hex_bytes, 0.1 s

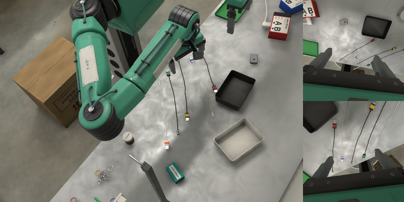R 7 819 651, 1 100 6, -85 4 -52, 110. L 187 712 727, 0 100 0, -56 0 -83, 110. Camera 973, -12 85 52, 99 15 0

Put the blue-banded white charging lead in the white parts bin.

7EE7FC7F57EB82A8010007FF800800800800800000
